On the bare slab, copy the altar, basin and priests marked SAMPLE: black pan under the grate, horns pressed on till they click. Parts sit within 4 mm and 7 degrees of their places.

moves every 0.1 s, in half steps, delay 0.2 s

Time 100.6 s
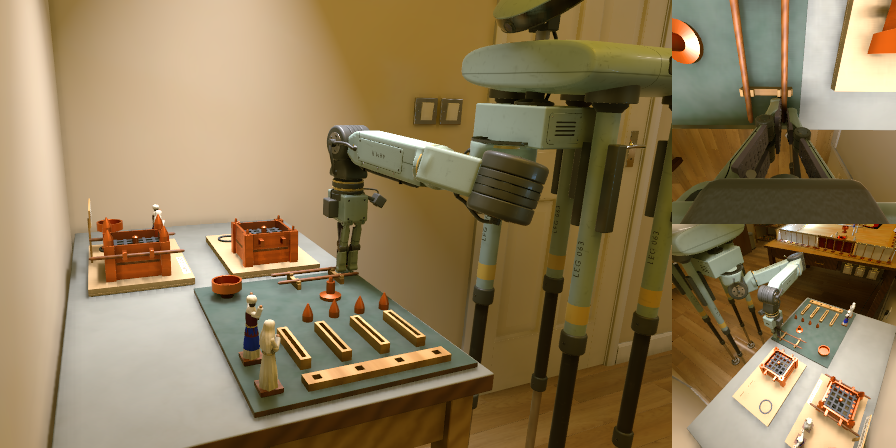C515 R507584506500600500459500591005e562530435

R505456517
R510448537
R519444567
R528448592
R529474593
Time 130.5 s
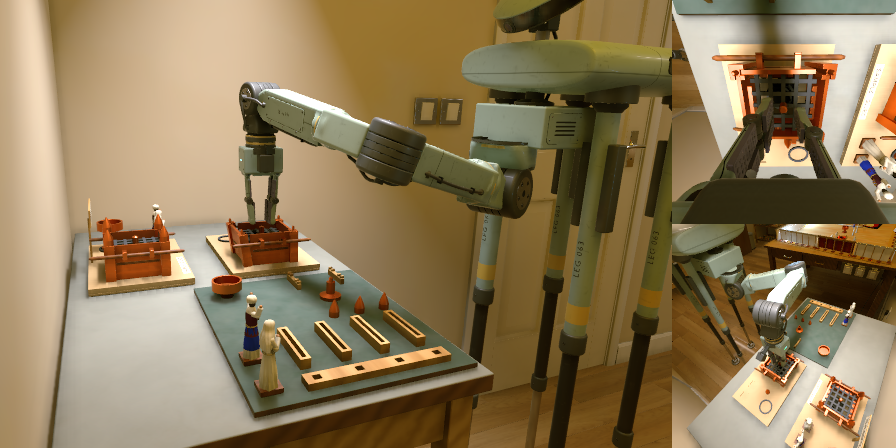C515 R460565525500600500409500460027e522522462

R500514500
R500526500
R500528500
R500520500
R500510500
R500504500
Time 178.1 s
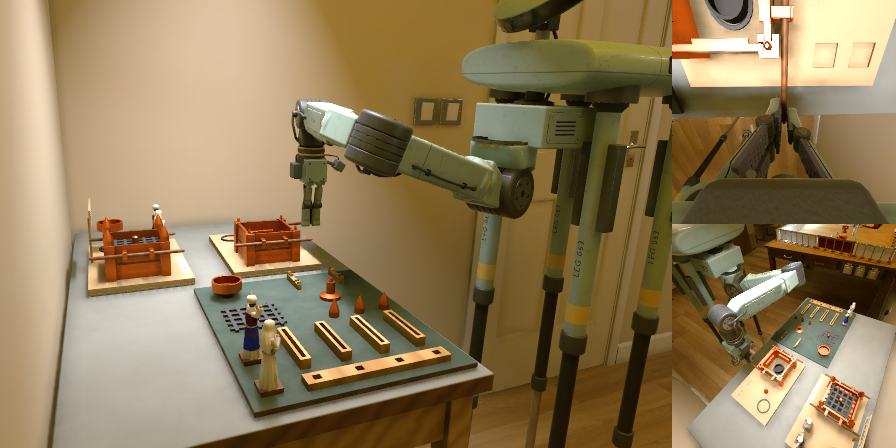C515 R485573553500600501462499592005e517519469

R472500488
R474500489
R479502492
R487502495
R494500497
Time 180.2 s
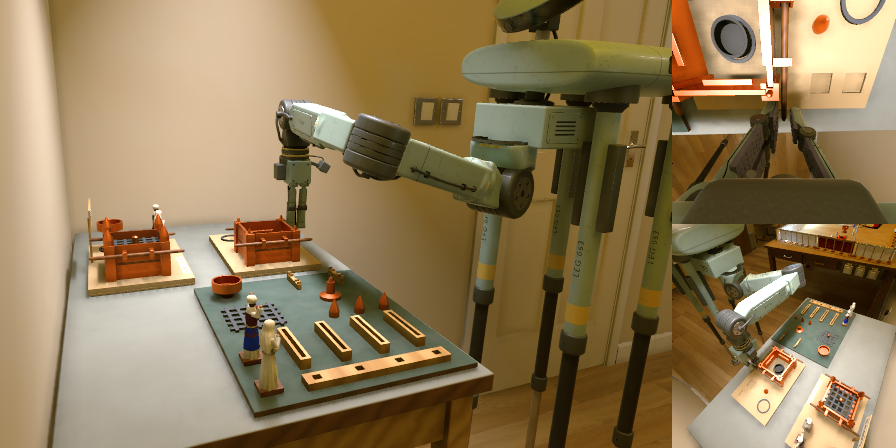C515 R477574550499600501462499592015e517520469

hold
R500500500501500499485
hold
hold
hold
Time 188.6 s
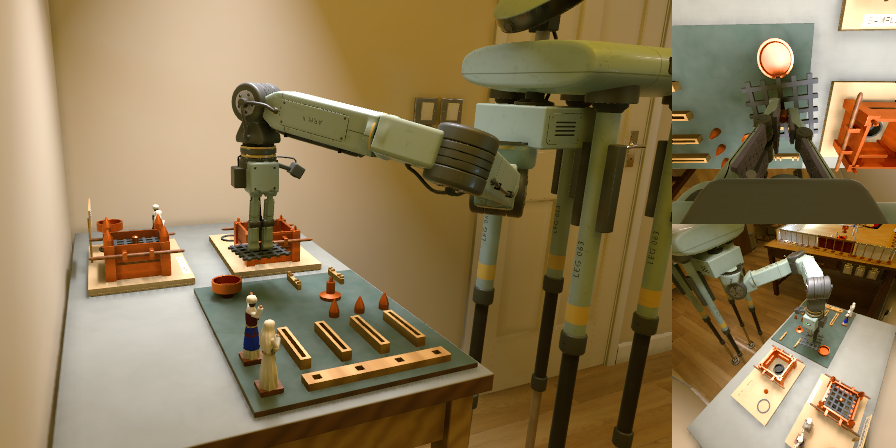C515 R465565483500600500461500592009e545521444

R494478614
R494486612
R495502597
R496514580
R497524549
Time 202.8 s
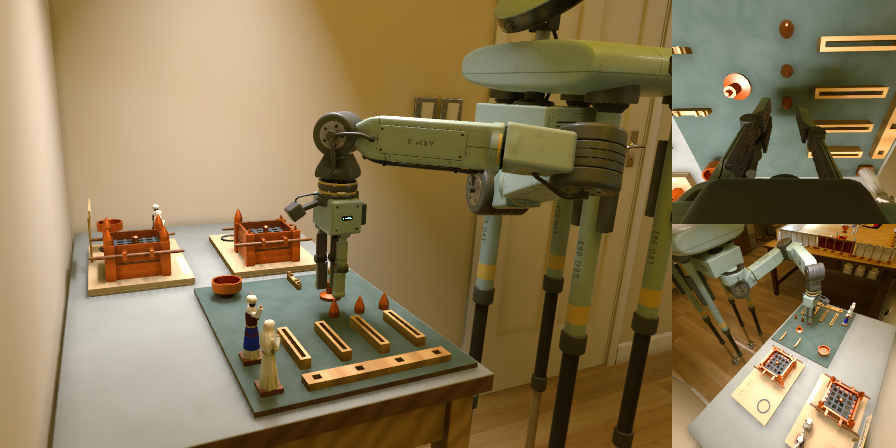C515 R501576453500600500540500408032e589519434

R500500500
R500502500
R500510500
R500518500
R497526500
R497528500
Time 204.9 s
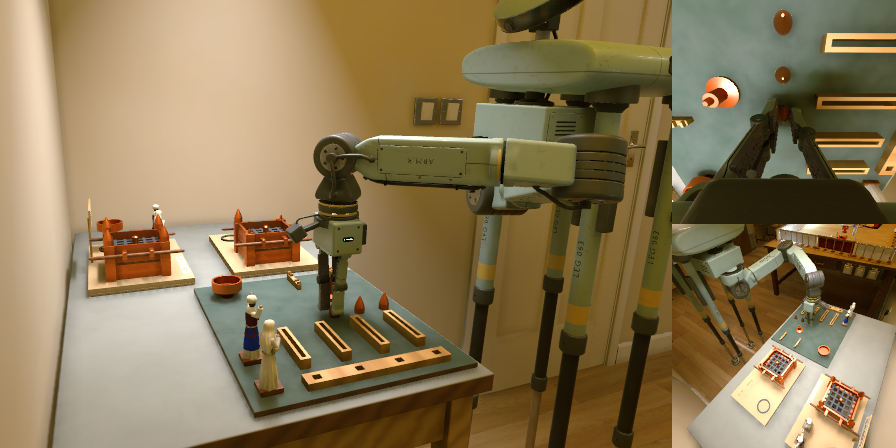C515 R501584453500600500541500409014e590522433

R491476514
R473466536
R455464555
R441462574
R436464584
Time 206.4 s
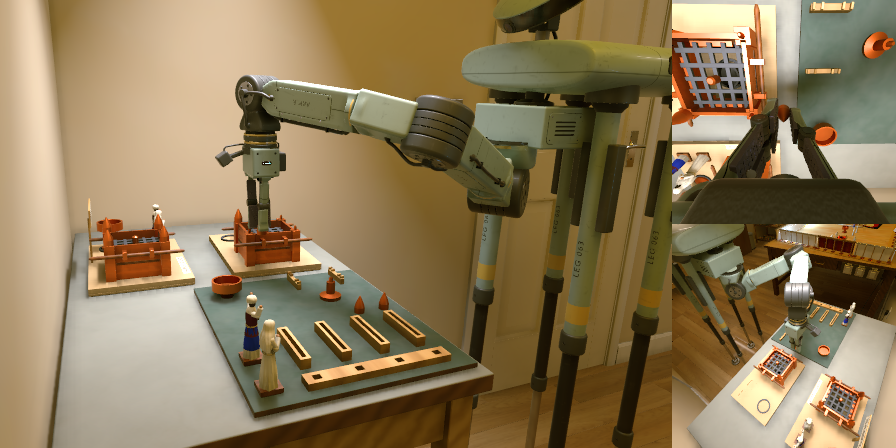C515 R462562502501600499540499408014e537512453

R488502514
hold
hold
hold
hold
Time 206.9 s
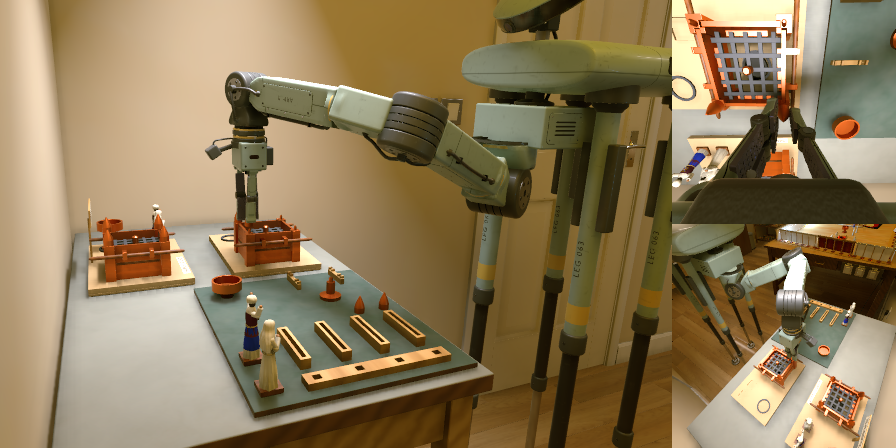C515 R456561510500600500539500408014e530512459

R500506500
R500512500
R500514500
R500514500
R500516500
R500518500
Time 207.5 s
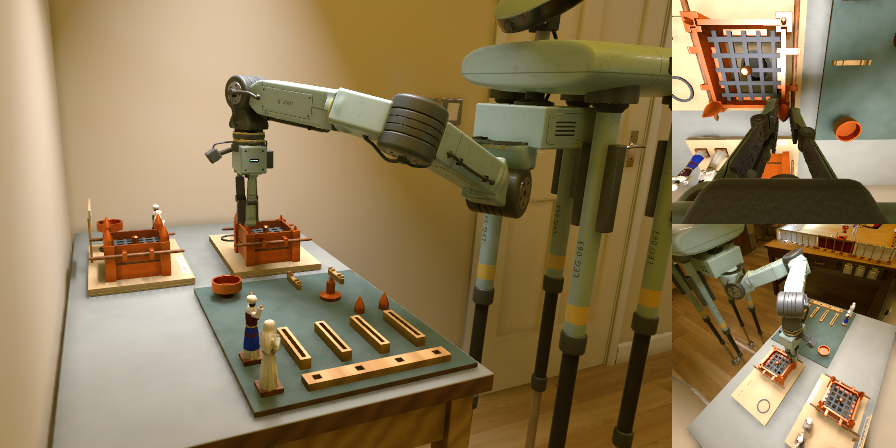C515 R456563510500600500539500408014e530513458

R500518500
R500522500
R500524500
hold
R499516499
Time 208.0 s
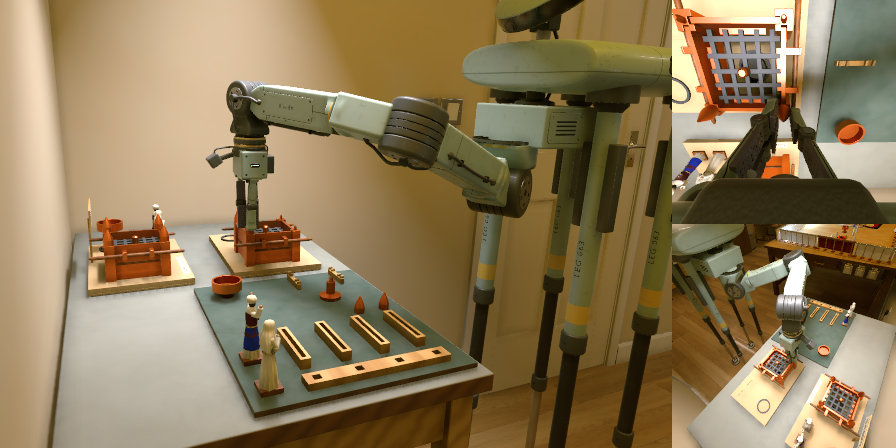C515 R457565510499600500539500408014e530514458

R499508499
R500502500
R500496500
R500494500
hold
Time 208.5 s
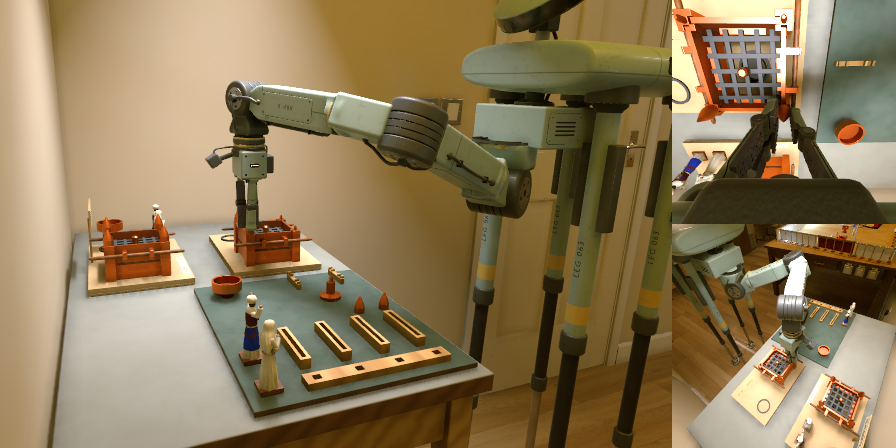C515 R457565510500600500539500408014e530513458

hold
hold
R500502500
R500506500
hold
R500502500501500499512
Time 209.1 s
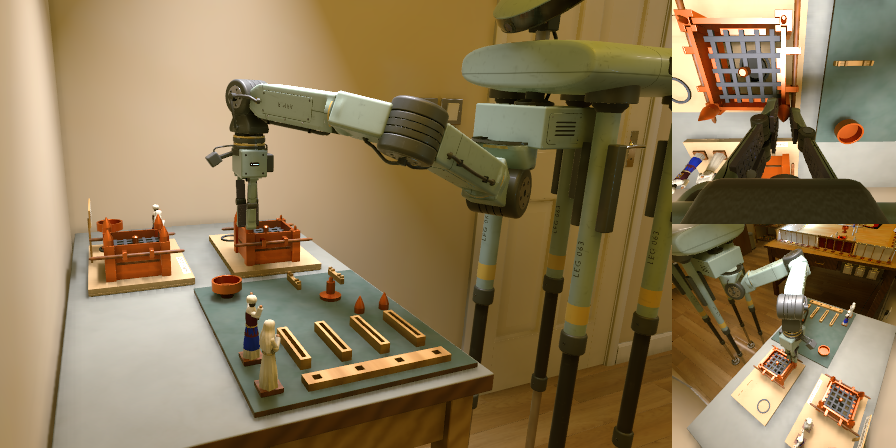C515 R457564510499600500539500408014e530513458

hold
R500502500500500500500
R500500500
R500498500
R500484500
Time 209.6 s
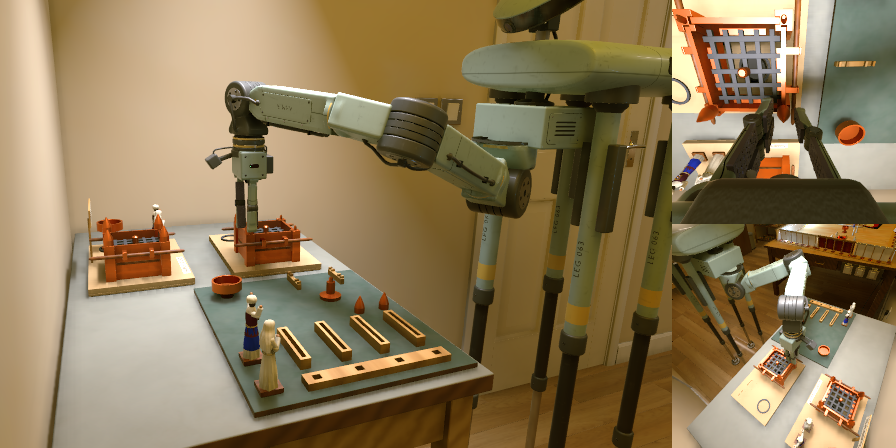C515 R457565510500600500539500408026e530514458

R500468500
R503448497500502500500
R512440489500510500506
R538464462500532500500
R566500433500554500500
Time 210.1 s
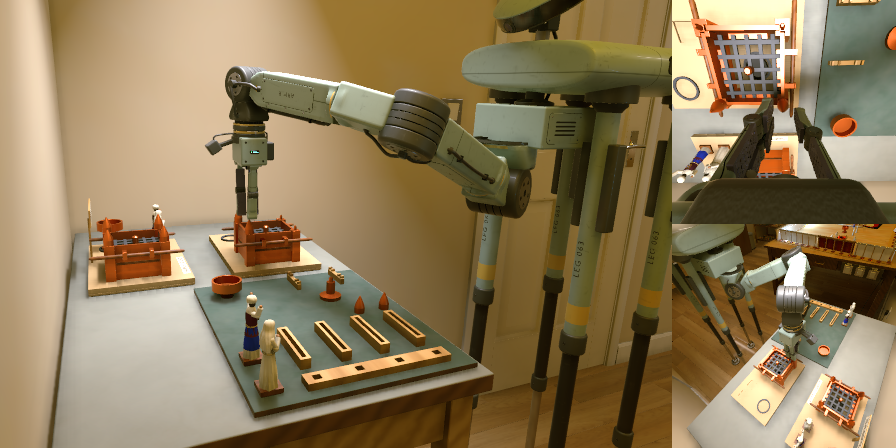C515 R457557510500600500538500407026e530511459

R582526418500566500500
R585534418499568499500
R585536418499568499500e586554434
R587538417500570497500e598542441
R587540417500570497500e605528454
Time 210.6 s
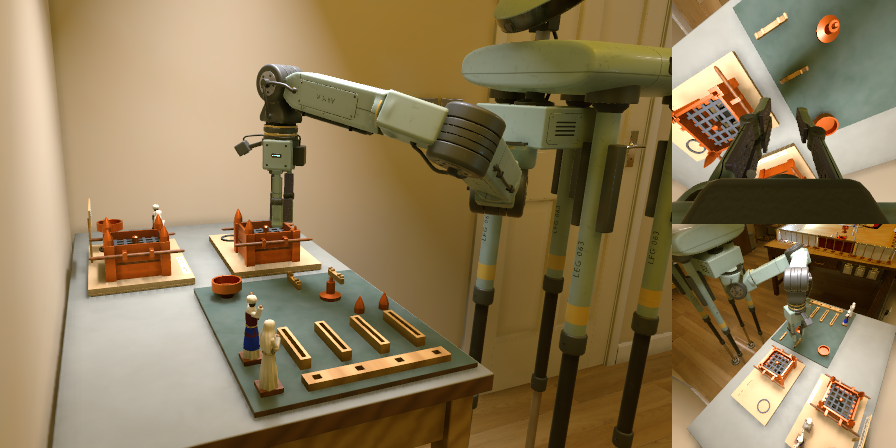C515 R476558492499600500486500401032e548515445

R587540417499570499500e613516466
R584540420500568500500e616518475
R584540420500568497500e611532479
R575538428500562497500e601518491
R562536443500550497500e585512498
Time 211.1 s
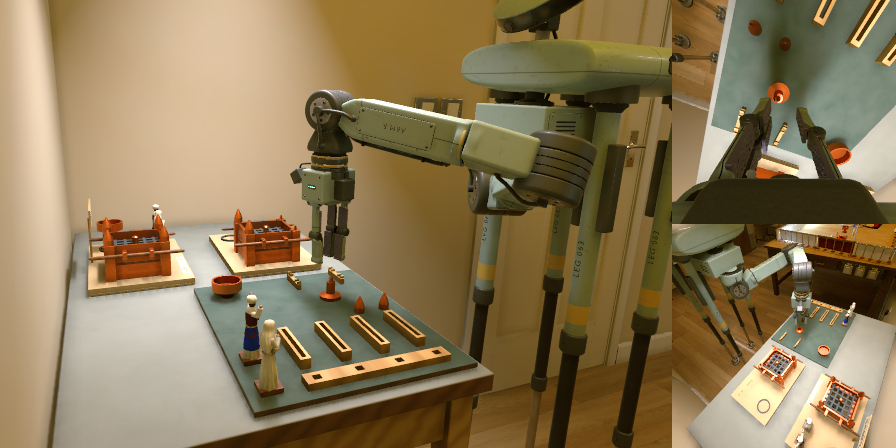C515 R499569470499600500429499429032e577523433

R543528461499534499500e557516499
R526522476500522500500
R512512489
R504504496
R500500500499500499500
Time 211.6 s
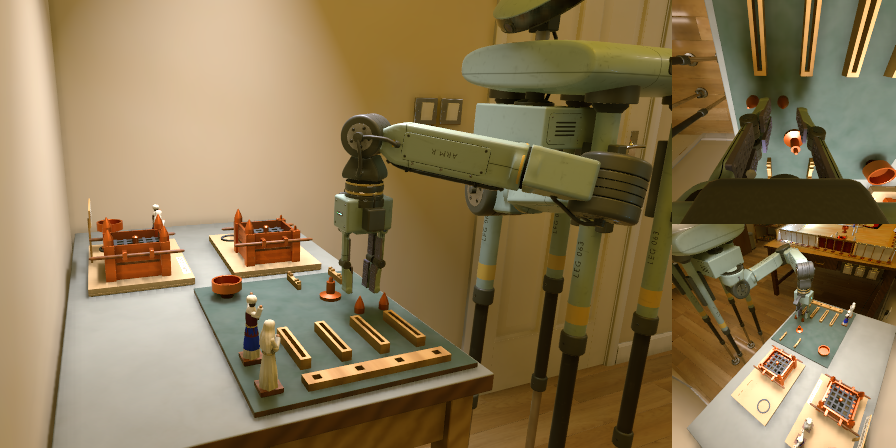C515 R512577458499600501409500459032e597529432

hold
R499502499
R499510499
R500518500
R500526500
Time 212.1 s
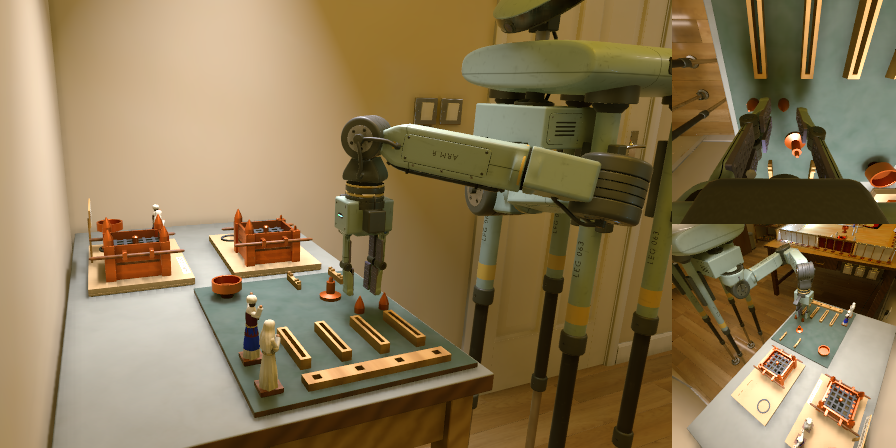C515 R512577458500600500409500459032e598529432

R500528500
R499522501
R500514500
R500508500
hold
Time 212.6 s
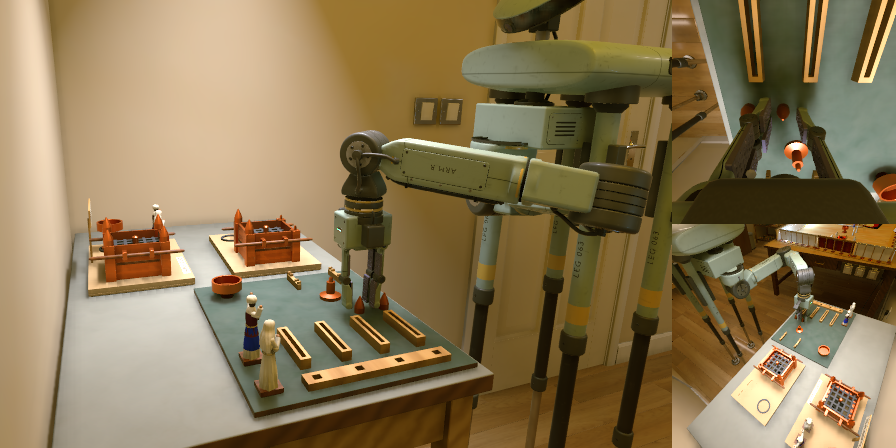C515 R512583458500600500409500459032e598532431

hold
R500498500500500500475
hold
hold
hold
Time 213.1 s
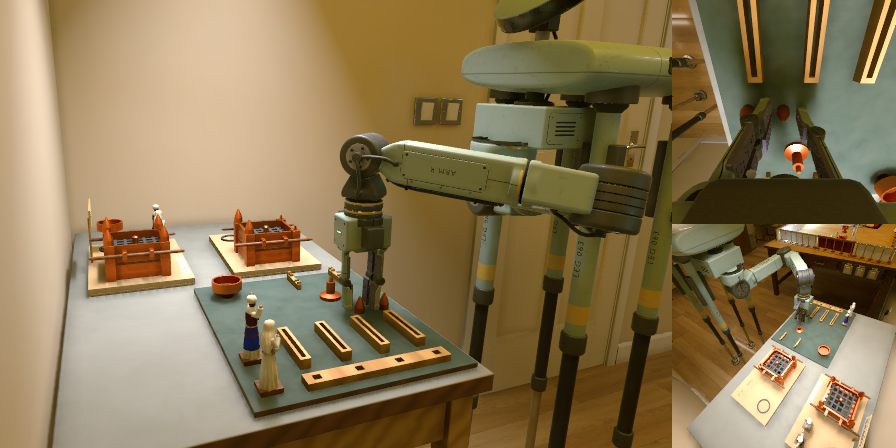C515 R512584458500600500409500459029e598533431

hold
hold
hold
hold
hold
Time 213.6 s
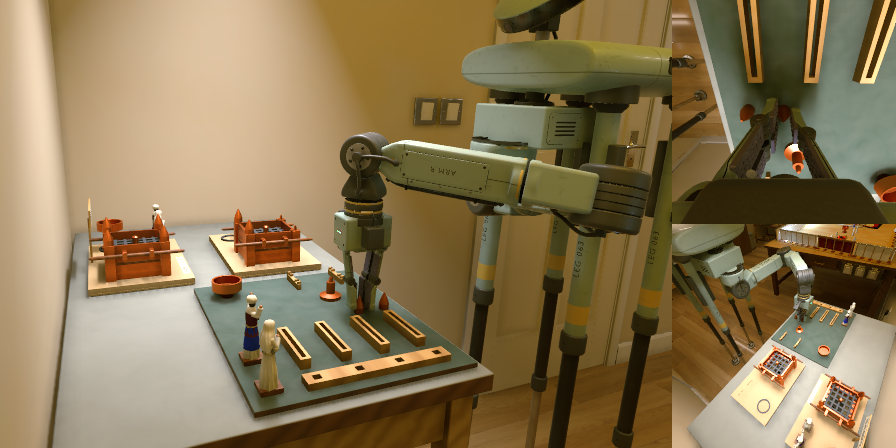C515 R512584458500600500409500459014e598532431

hold
R500486500
R498472504
R489456521
R479450542
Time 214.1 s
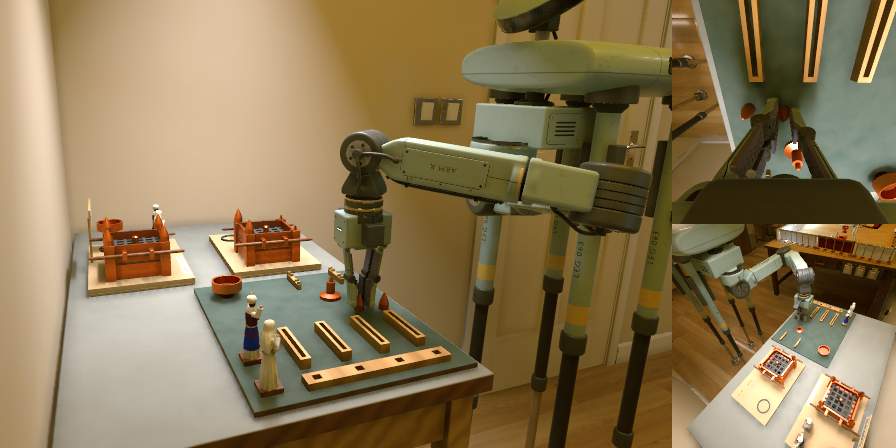C515 R512582458500600500409500459014e598532431

R465452571
R455458593500502500500
R451466603
R449472607
R448476608
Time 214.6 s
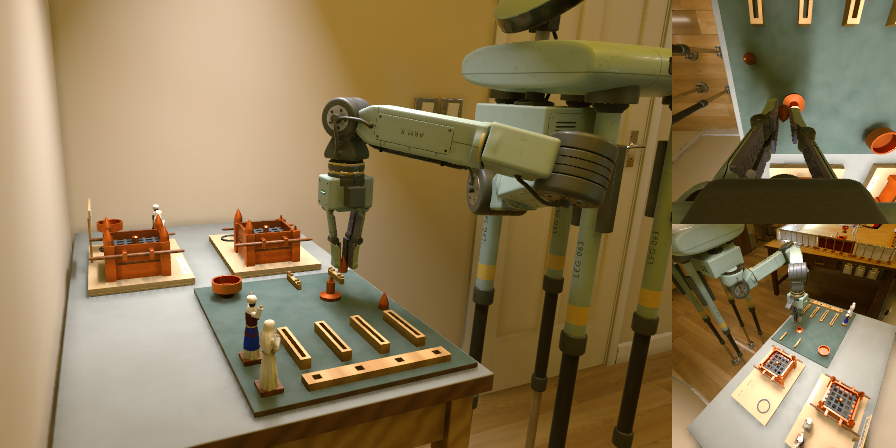C515 R503570475500600499409500460014e585523433

R446478607
R448478606
R448476608
R448476608501502501500e400486554
R448478608e394506560
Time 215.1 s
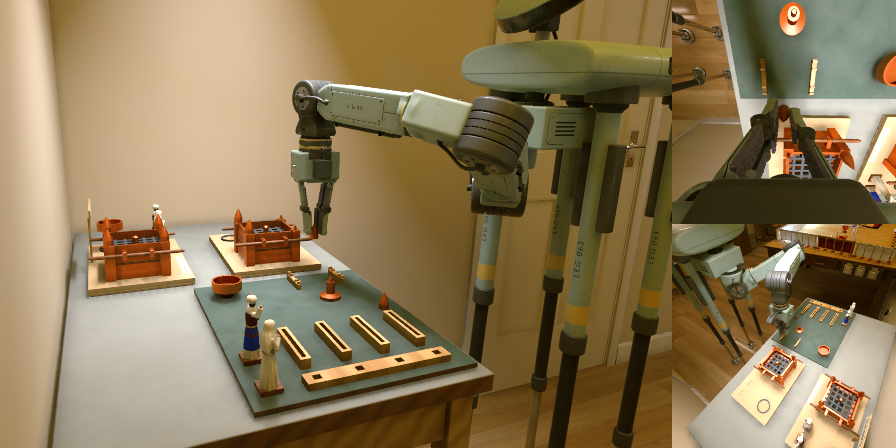C515 R489563504501600499409500460014e557512442

R448482606e403506566
R448486606
R452492596
R462502579
R474512551
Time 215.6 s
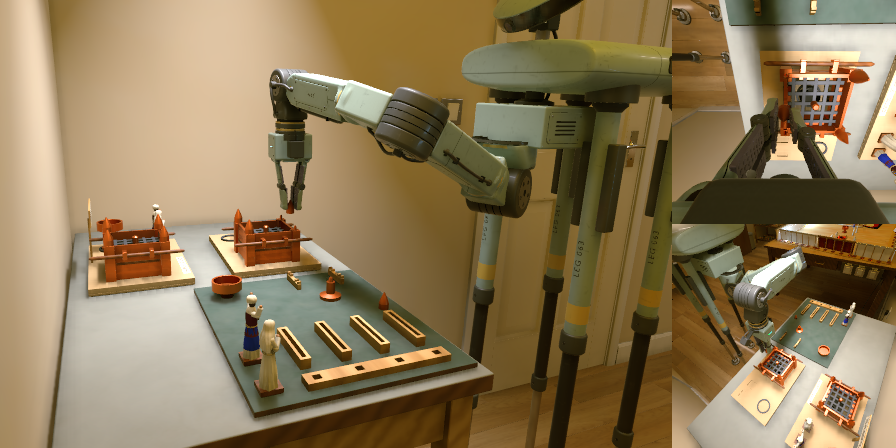C515 R474558533501600500408501460014e530510460

R486520526
R494514511
hold
R499500499
hold
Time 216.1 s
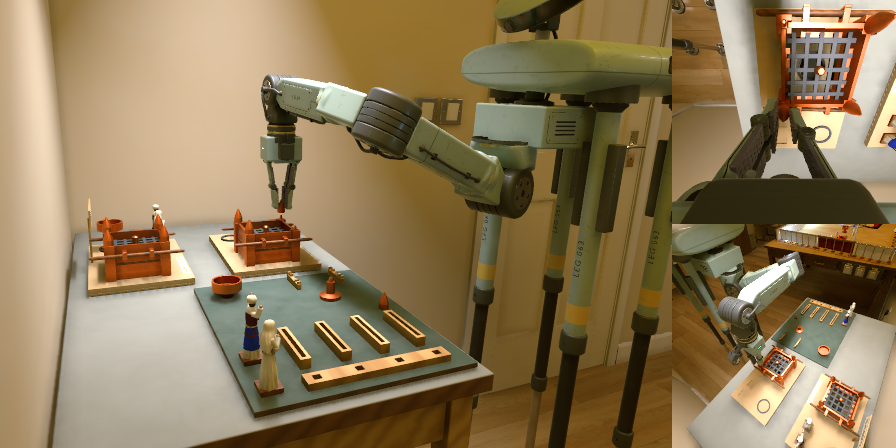C515 R469561543500600500408500460014e521510470

hold
R501506499
R501510499500500497500
R500514500
R500514500
R500516500
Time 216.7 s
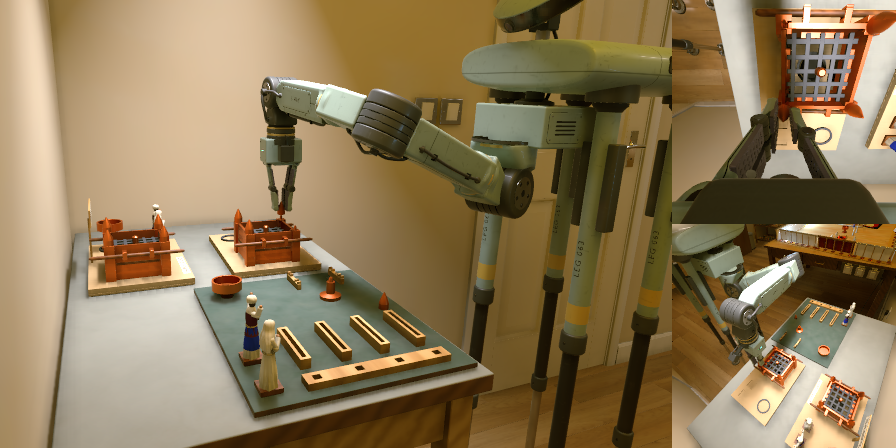C515 R469562543501600500408501460014e520511469

R500518500
R500518500
R500522500
R499524499
R499520499
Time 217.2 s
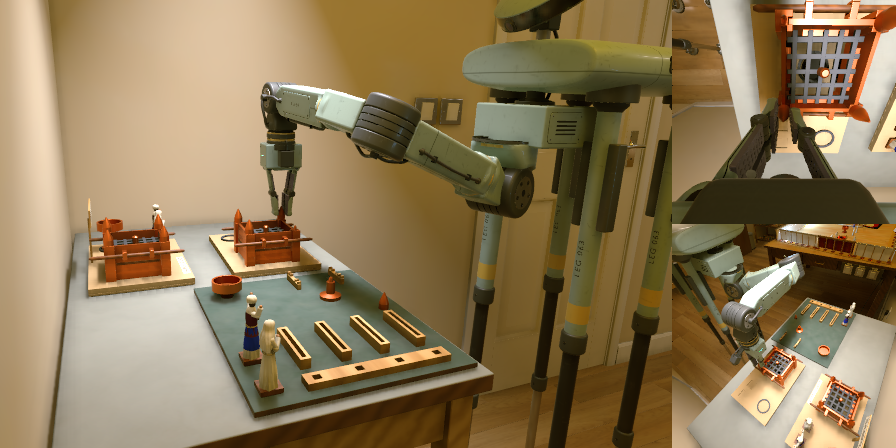C515 R470565543501600500408501460014e520512469

R499514499
R499508499
R499500499
R499494499
hold
hold
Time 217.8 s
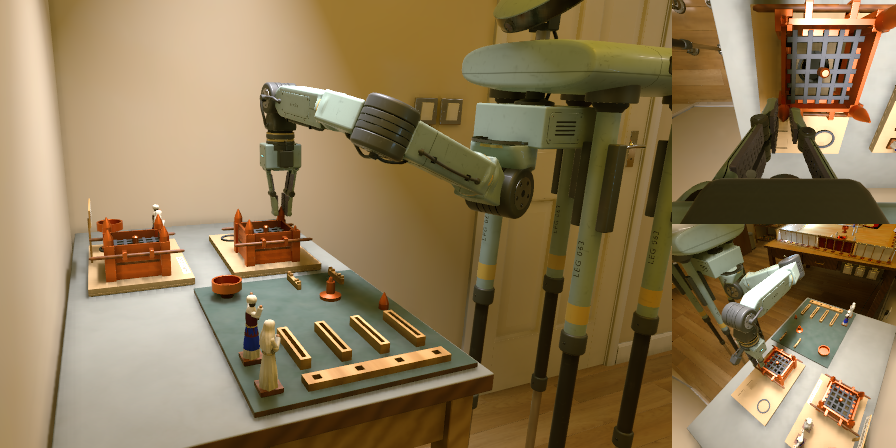C515 R469565543501600500408501460014e520513469

R500498500
hold
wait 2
R500504500
R500508500
hold
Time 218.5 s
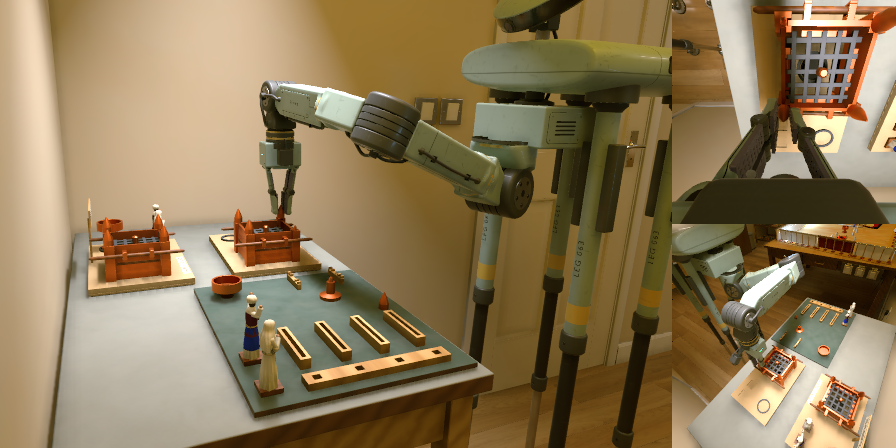C515 R469564543501600500408501460014e520512469

R500502500500500500512
hold
hold
hold
R500498500
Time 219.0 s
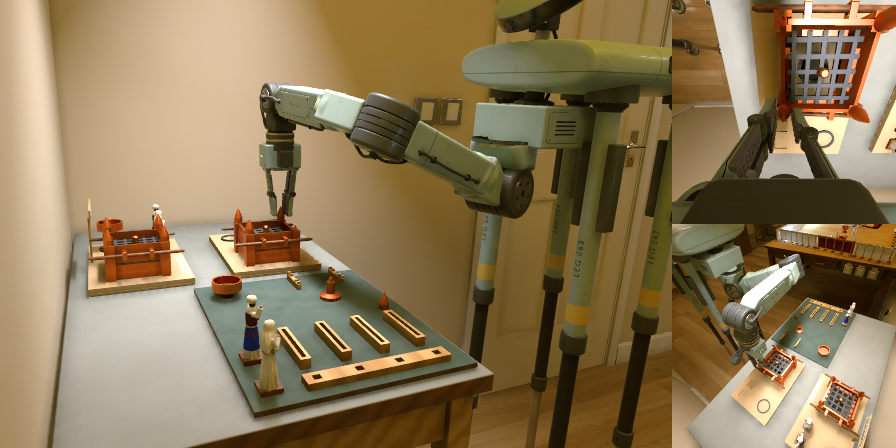C515 R469565543501600500408501460023e520513469

R500484500
R501464499500502500500
R504442496500504500500
R510432485500508500506
R533462450500526500500
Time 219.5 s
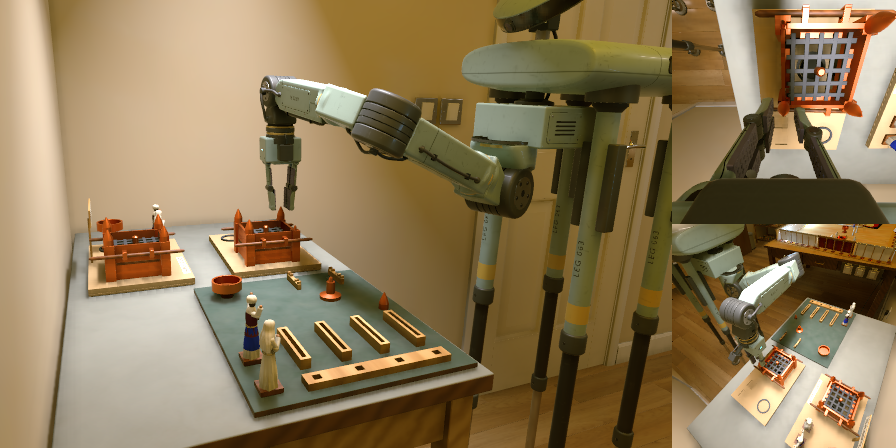C515 R469560543501600500408501461026e520511470

R556502416500546500500
R565524396500556500500
R568530394500558500500
R569532395500558500500e588548416
R569534395500558497500e602534425
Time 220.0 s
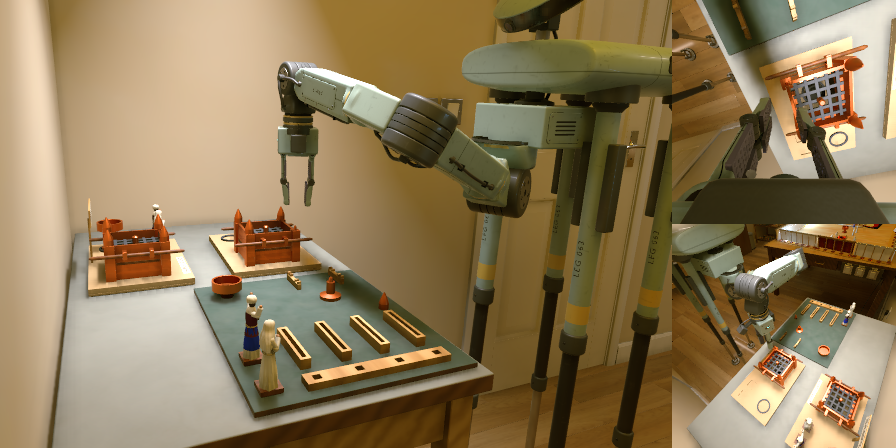C515 R482555524500600500400500495032e532512456

R569534395500558497500e618514437
R571534394499560499500e628514444
R571532394499560499500e630516455
R568530399499558499500e629516468
R569532395499558499500e632520478
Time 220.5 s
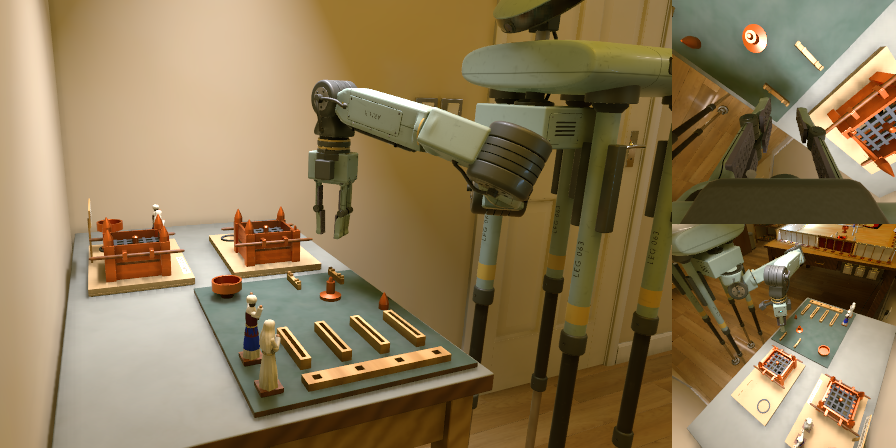C515 R501564496500600500412500548032e562521437

R568532396500558500500e635512492
R563532403500554500500e622516502
R556530416499546499500e602508510
R539528442499532499500e566508510
R522524468499518499500e534512504
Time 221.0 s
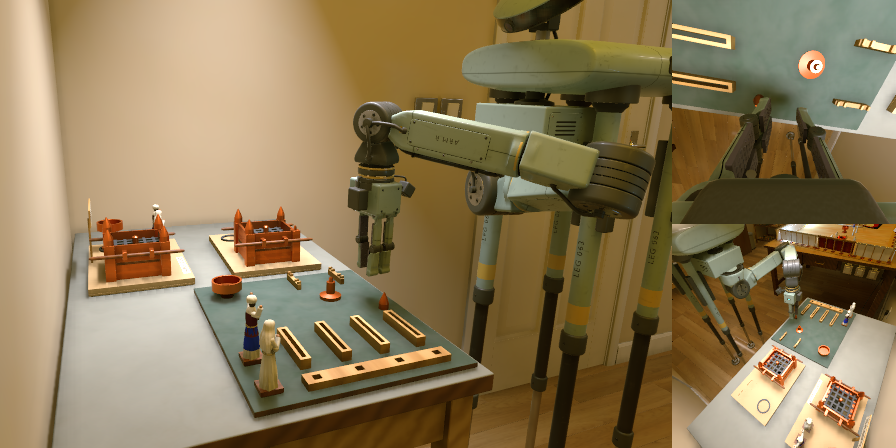C515 R519573469499600501448499585032e598526433

R509516486499510499500
R502506496
hold
hold
R500508500
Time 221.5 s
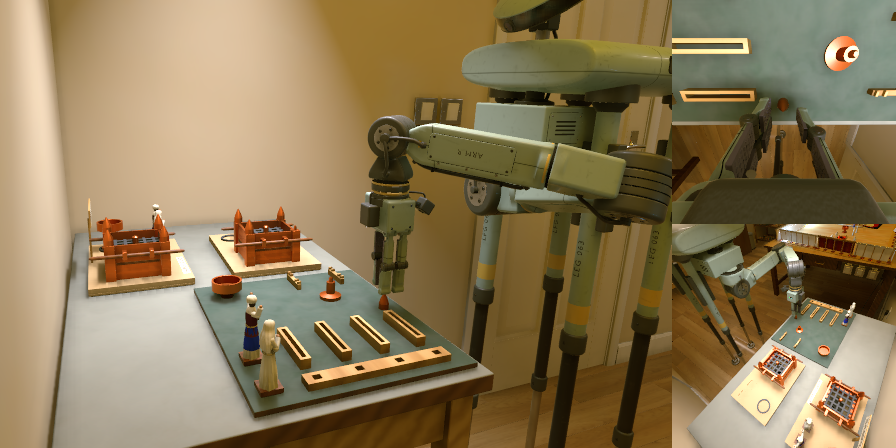C515 R523577463500600500459500591032e608529434

R501518499
R501526499
R500530500
R499524501
R500514500
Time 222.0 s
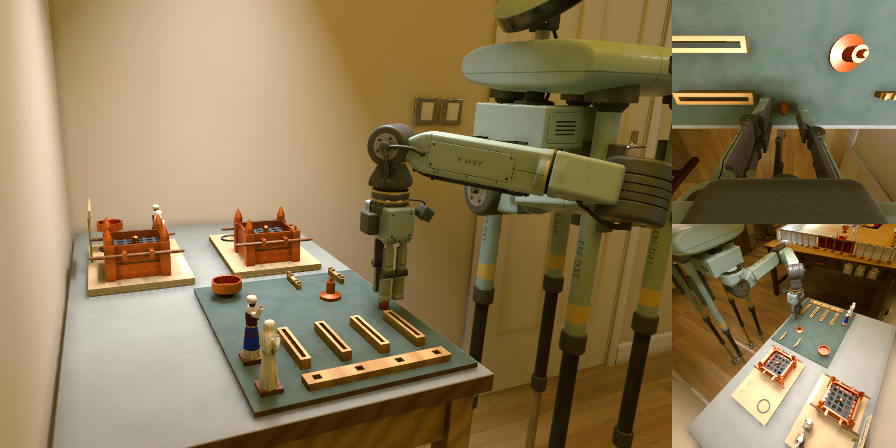C515 R523581463500600500459500591032e608530434

hold
R500502500
hold
R499500499500500500475
hold
R500500500
